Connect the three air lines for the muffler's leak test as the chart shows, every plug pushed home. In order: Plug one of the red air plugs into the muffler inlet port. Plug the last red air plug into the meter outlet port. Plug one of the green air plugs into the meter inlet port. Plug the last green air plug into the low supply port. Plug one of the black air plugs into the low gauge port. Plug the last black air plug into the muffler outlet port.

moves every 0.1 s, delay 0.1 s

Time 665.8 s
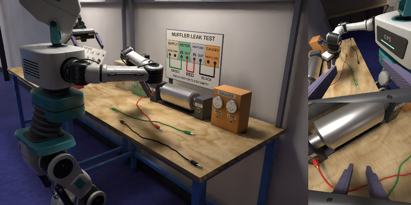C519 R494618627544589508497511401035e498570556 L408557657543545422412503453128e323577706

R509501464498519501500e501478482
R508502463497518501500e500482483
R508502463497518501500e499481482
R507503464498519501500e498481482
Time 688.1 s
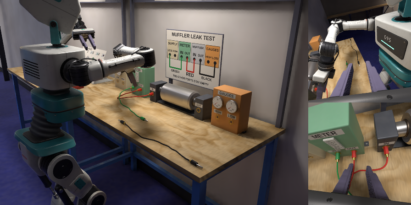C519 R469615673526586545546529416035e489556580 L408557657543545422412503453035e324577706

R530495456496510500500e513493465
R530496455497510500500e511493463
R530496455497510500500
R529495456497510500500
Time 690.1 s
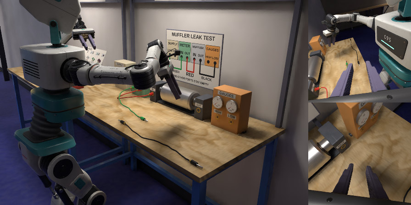C519 R530604579544590502478513403035e488560506 L408557657543545422412503453035e323577706

R506499489
hold
R500500500
hold
hold
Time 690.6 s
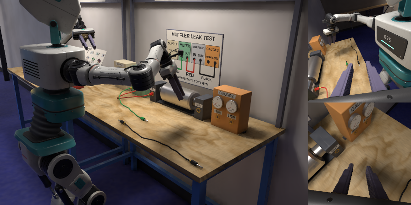C519 R533604575544590499475511404035e487561504 L408557657543545422412503453035e323577706

L503501500
L509504500499499501500
L518509499499499503500
L528515497498498505500
R500500500500501500500 L537520494498497506500
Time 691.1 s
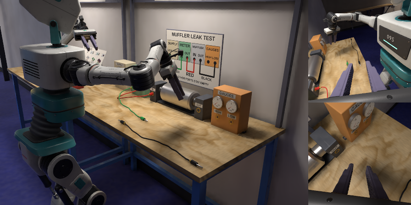C519 R533604575544590499475511404035e487561504 L412559657543546422412500452035e327578706

L545525491498497508500
L551531486499496509500
L555538479501496510500
L556544472503496510500
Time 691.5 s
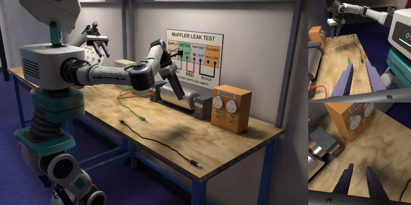C519 R533604575544590498474511404035e487561505 L430569653541548422415489449035e342580706

L556549466505496510500
L554553461508496510500
L549555457510497508500
L544555455512498506500
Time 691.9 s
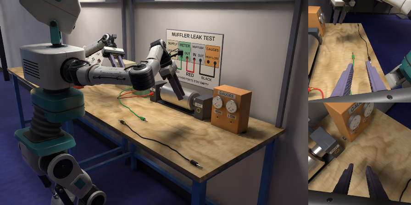C519 R533604575544590498474511404035e487561505 L454590639535560428420479444035e364582701

L538553455513498505500
L532549457514499503500
L526544460514499500500
L521538464513500498500
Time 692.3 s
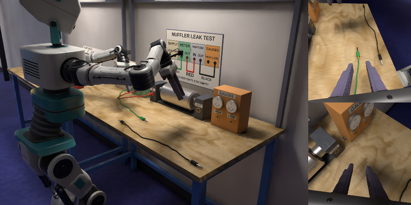C519 R533604575544590498474511404035e487561505 L471613619530575440422483440035e384582689

R500500500 L516532469512501498500
L513525476510501498500
L510518482507500497500
L506512488505500498500
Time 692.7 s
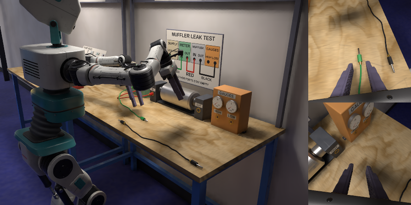C519 R533604575544590498474511404035e487561505 L479628606531583454421495439035e396581678

L502506493
L501501498501500499500
L500500500
hold
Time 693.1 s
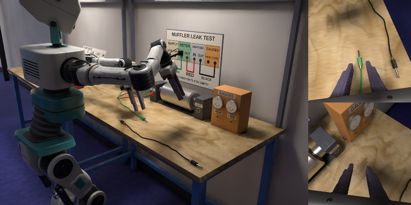C519 R533604575544590499474511404035e487561504 L480631602532585458421500439035e398581675

hold
L502507497500500500494
L504514494
L505520491
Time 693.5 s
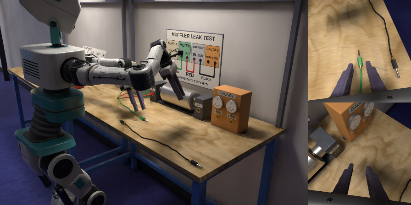C519 R533604575544590499474511404035e487561504 L481632602533585458421500439035e398582674

L506521490
L505517494
L501513498
hold
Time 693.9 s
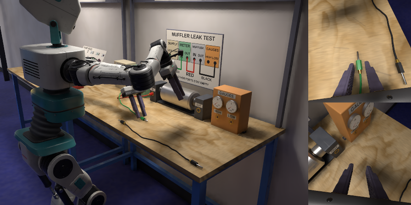C519 R533604575544590499474511404035e487561504 L483640598532585458421500439029e400586670

L500502500
hold
L500501500500500501470
hold
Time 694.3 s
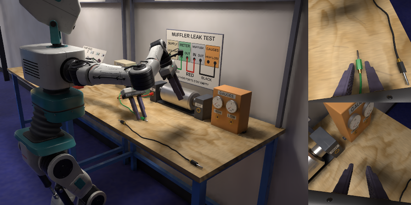C519 R533604575544590499474511404035e487561504 L483642599532585458421500439029e400586670

hold
hold
hold
hold
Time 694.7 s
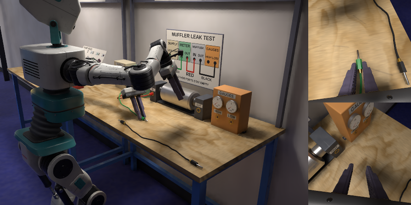C519 R533604575544590499474511404035e487561504 L483642599532585458421500439016e400586670

hold
hold
L496491508
L491480517500499500500
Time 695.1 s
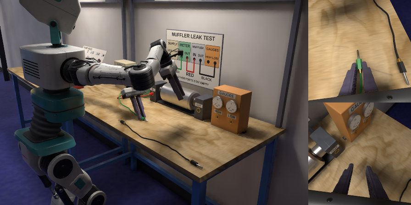C519 R533604575544590499474511404035e487561504 L482642599532585458421500439015e400586670

L487469527500495500500
L483466534501491501500
L481470540501488501500
L479477543501486501500
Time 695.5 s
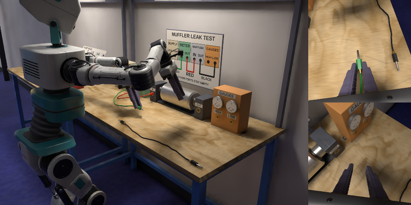C519 R533604575544590499474511404035e487561504 L476629612536585462427501432015e394580680

L477485546501484500500
L476492549501484500500
L475497549501484500500
L475499549501484501500
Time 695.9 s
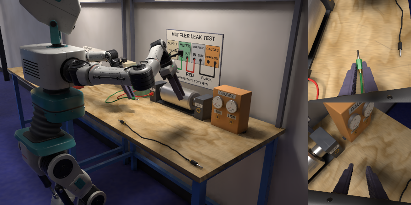C519 R533604575544590499474511404035e487561504 L466623632544585473445502416015e379576694

L476500549501484501500
L476500550501484501500
L475500550502484500500
L475500549502484500500
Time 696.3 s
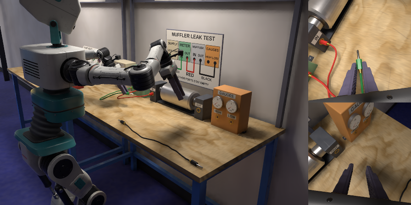C519 R533604575544590499474511404035e487561504 L455623653549586485467503406015e362576703

L475500549501484500500
L474500549501485501500
L474500550501485501500
L475500550502484500500
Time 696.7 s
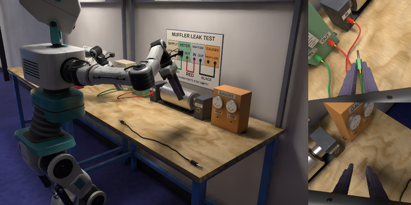C519 R533604575544590499474511404035e487561504 L444623675551586499490504401015e344575707

L474500549502484500500
L474500549501484500500
L474499549501484500500
L474499550502484500500
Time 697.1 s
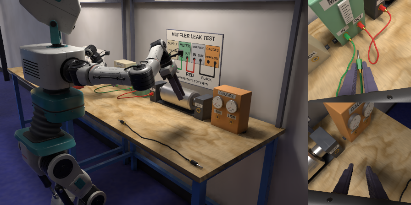C519 R533604575544590499474511404035e487561504 L433622696550586512514506401015e329574707

L474500550502484501500e476495496
L474500550501484500500e478495495
L475501550501484500500e482495496
Re499499499 L478505549502484500500
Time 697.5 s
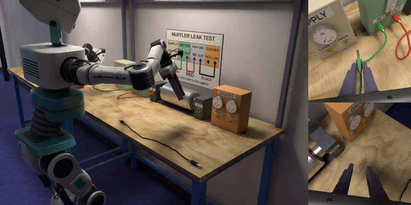C519 R533604575544590499474511404035e487560504 L421622718545585525537508408015e317573705

L489510545502483500500
L500514537502484500500
L507517525501487500500
L510514515501490500500
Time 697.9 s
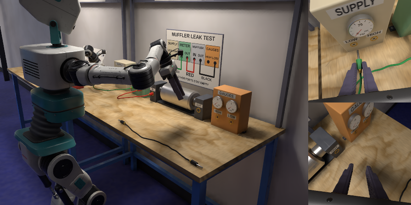C519 R533604575544590498474511404035e487560504 L418627736538585537558509419015e316573705

L507508507501494500500
hold
hold
hold
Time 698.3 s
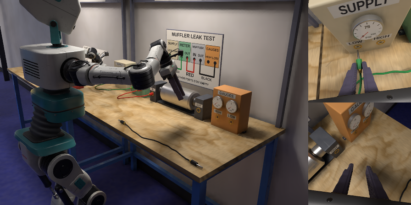C519 R533604575544590499474511404035e487560504 L420630739535585540564510424015e321575706

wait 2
L502500501
L505499502500499500500
L506499503
L505499503
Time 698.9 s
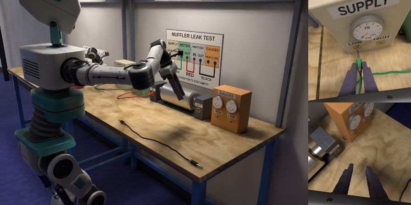C519 R533604575544590499474511404035e487560504 L421630739535585540564510424015e323575706

L505500504
L507500506
L509500507
L510500508
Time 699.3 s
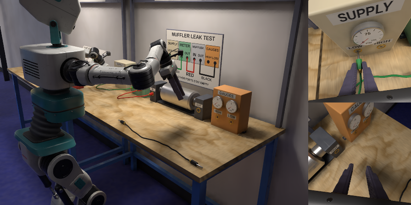C519 R533604575544590499474511404035e487560504 L423630741535585540565510424015e325575707

L510500508
L511500509
L511500509
L513500511
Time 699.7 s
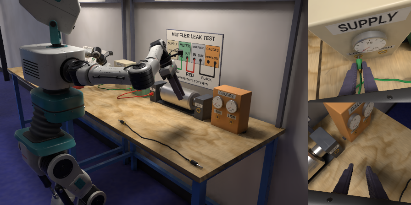C519 R533604575544590499474511404035e487560504 L426630743534585540565510424015e329575707

L512500510
hold
L505500504502500498500
L502500501
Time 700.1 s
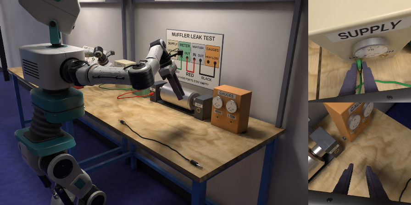C519 R532604575544590499474512404035e487560504 L428630745533586539565510424015e332575707

L499500500
L498500498
hold
hold
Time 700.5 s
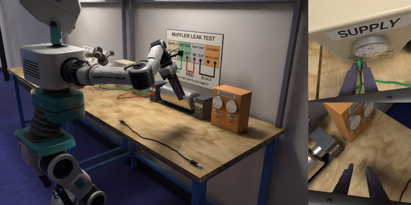C519 R533604575544590498474511404035e487560504 L428630745535585541565510424015e330576707

hold
L499500499
L500500500500500500520
hold
L500500500
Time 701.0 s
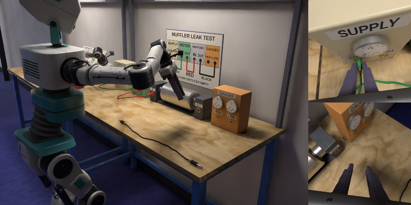C519 R533604575544590499474511404035e487560504 L428630745535584541565510424016e330576707

hold
R500501498 L499499499
R500503489499503500500 L495493495
R501505478499506500500 L489486489
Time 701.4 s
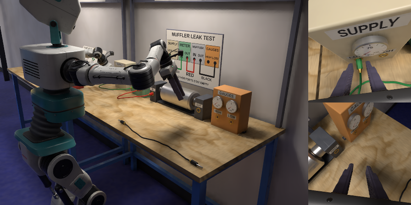C519 R533604574544590498473511404035e487560504 L428630745535584541565510424035e330576707

R501509464498508499500 L482477483
R501512453498509499500 L477471478500500500540
R501513449498510500500 L475469477500500500540
R501512449497510500500 L474468478500500501540
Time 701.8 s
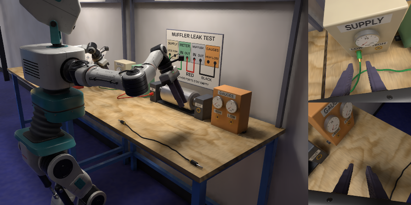C519 R533609557544589491462509408035e482564496 L420619737535584541565510425037e323572706

R501513450497510500500 L475471481499500501540
R501513450497510500500 L477474484499500500531
R501513449497510500500 L482480487
R501513449498510500500e475511482 L487485491
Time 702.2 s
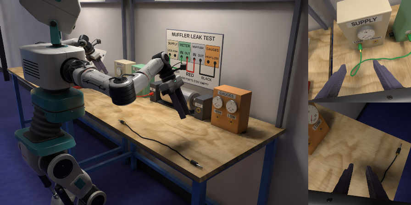C519 R534614535542589481448506415035e471568485 L409607729535584541565510424075e313568704

R501514450498510500500e476510484 L494493496
R501515451497510499500e477507486 L498498499500500501500
R500518451497511499500e478506488
R500519453497510500500e479505489
